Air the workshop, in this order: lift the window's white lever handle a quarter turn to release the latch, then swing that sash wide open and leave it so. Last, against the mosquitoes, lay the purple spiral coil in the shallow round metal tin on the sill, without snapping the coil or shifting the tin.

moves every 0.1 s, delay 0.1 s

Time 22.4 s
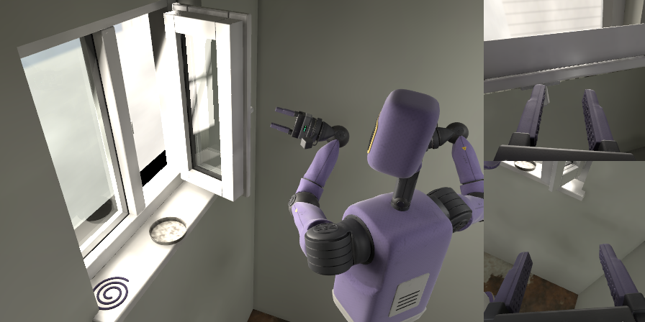C531 R614648516405529512501464593068e666670467 L523617503404479518524405517037e541665461

L484492452488485495500e500503499
L481493453488486494500e503502500
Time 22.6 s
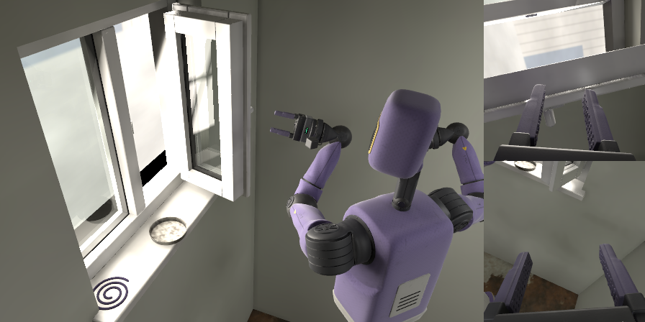C531 R614648516405529512501464593068e665670467 L520615492402483510519406529037e540666460

R499499497 L480494454487488493500e503502500
L478494454486489492500e499499500
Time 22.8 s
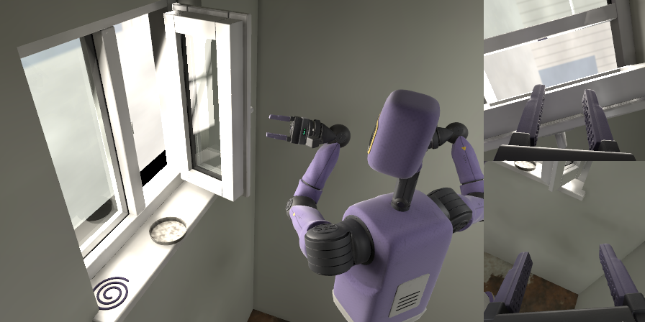C531 R614648516405530512501464593068e666670468 L516614483401489503511409539037e541667460

L475495455486490491500
L472496456486492491500
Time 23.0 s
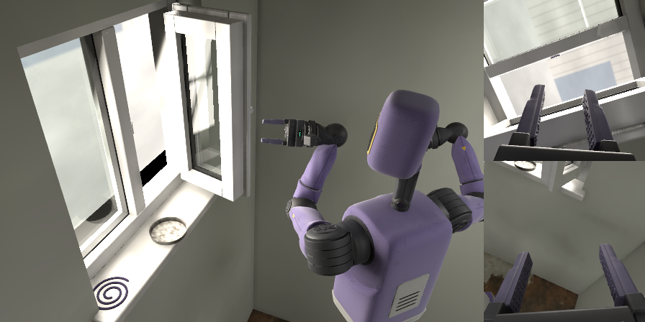C531 R614648516405529512501464593068e665670467 L511613474400495497503413549037e539666460

L470497458486494490500e497493502
L468499460486495489500
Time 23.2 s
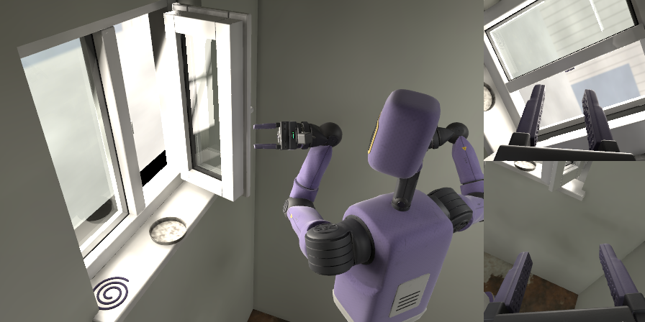C531 R614648516405529512501464593068e665670467 L505612464400502492494419558037e538665461

L468501462485496489500
L467502464485498489500
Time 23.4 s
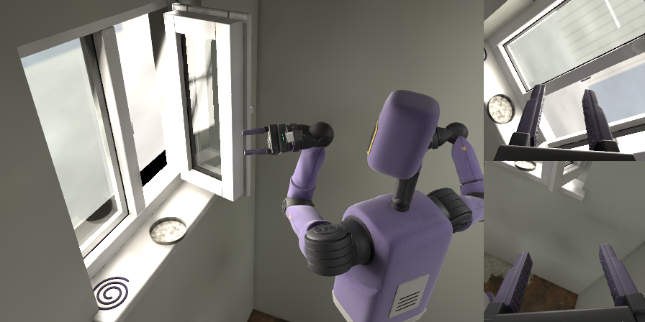C531 R614648516405529512501464593068e665670468 L498613456401510489485427566037e536662461

L465503466486500488500
L463506469487501488500
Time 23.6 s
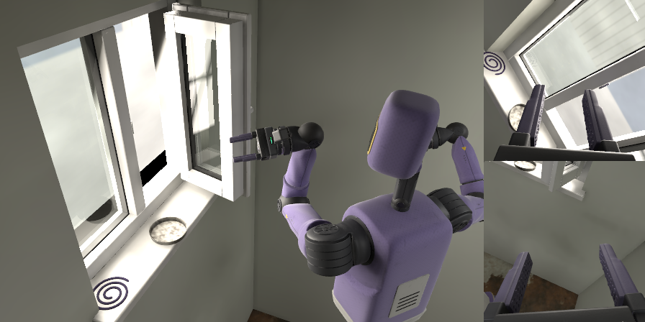C531 R614648516405529512501464593068e665670468 L490613449402517487479436574037e532659461

L462508471487503488500e491487500
L462510473487504487500e492485500
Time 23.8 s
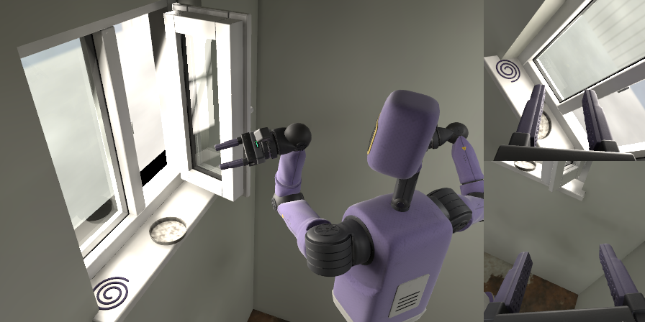C531 R614648516405529512501464593068e665670468 L482615443404525486475446580037e529656461

L463512475487505487500e485486497
L462514477488507488500e478489493
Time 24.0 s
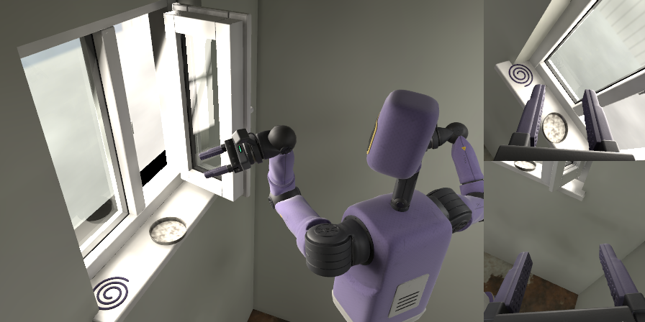C531 R614648516405529512501464593068e665670467 L474618438407533487473457586037e526653460

L461517479489508488500
L461520481490508488500
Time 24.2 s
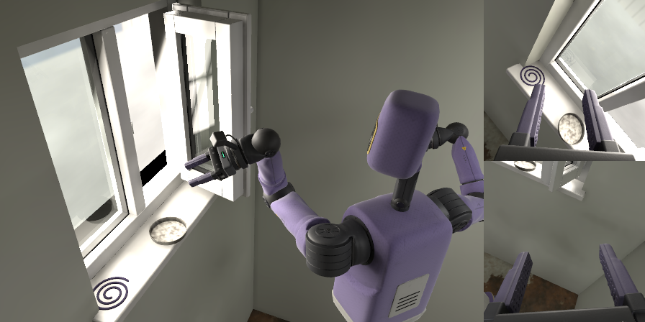C531 R614648516405529512501464593068e665670467 L466621434409541489475467591037e520651458

L461522484490509488500
L461525486490510488500
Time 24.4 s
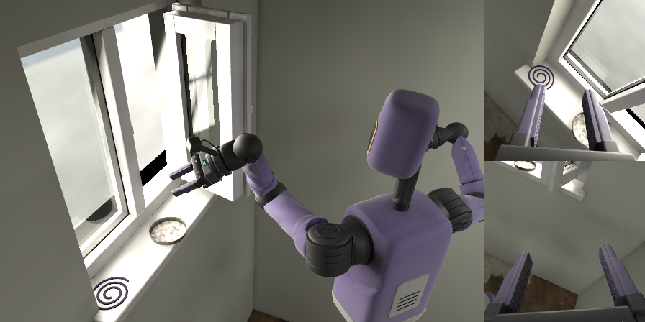C531 R614648516405529512501464593068e665670467 L457626431413548492478477595037e515650455

L461529487491511488500
L462533489492511489500
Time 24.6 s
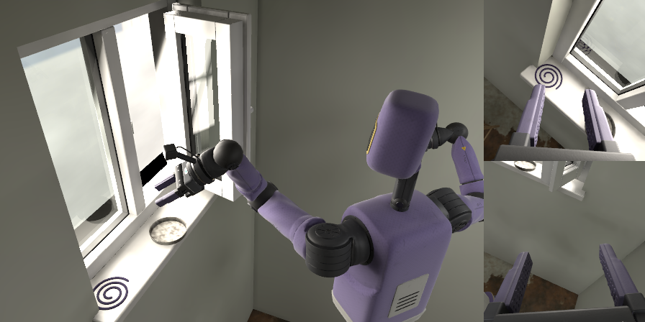C531 R614648516405529512501464593068e665670467 L449632428417556494484486598037e510650452

L464536491493511490500
L465538493494511490500
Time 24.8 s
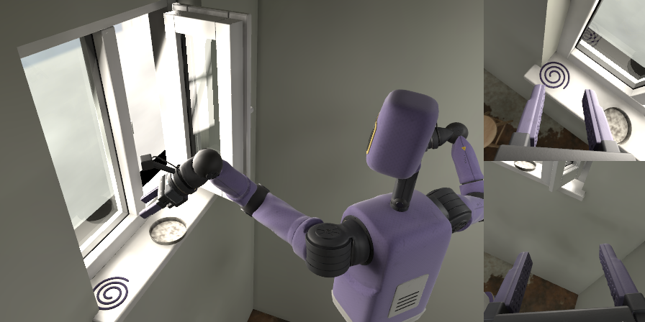C531 R614648516405529512501464593068e665670467 L440639427422563497491493599037e506651449

L467540495495511491500
L470542496496510493500
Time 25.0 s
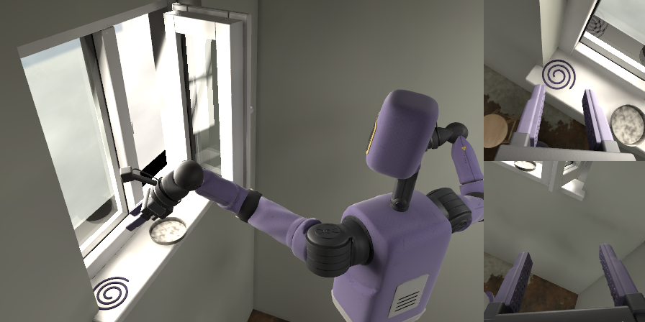C531 R614648516405529512501464593068e665670467 L433648426427568501499498600037e503652445

L473544497497508495500e488515484
L476545499498507496500e491519484
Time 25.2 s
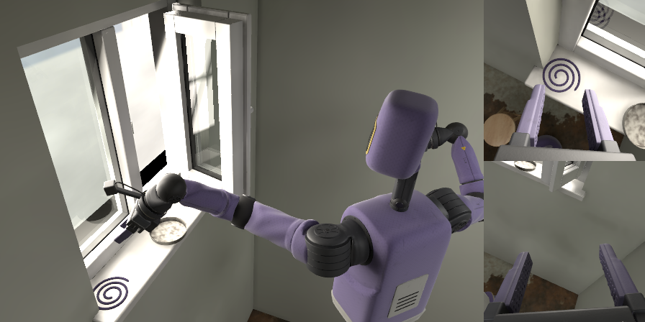C531 R613648516405530512501464593068e666670467 L426658425431572504506501600037e500656441

L479544500499506497500
L482541500500504498500
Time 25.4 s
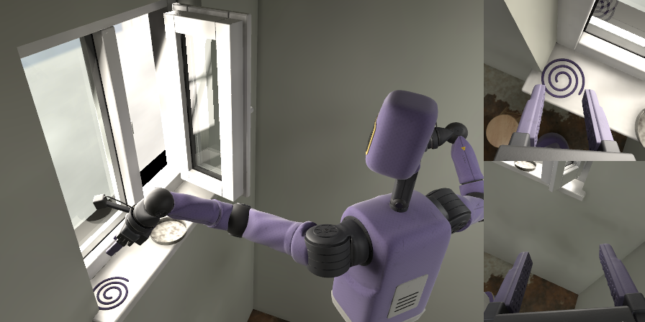C531 R613648516405530512501464593068e666670468 L421668425433574506511502599037e498659438

L486538500501503499500
L489535500501502500500
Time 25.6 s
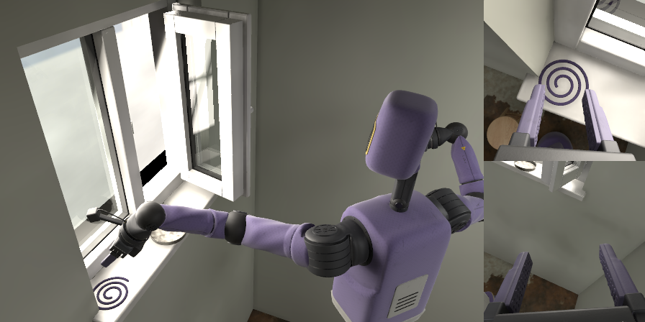C531 R613648516405530512501464593068e666670468 L417677426435575508514502599037e497662436

L490534500501501501500
L492531500501501501500
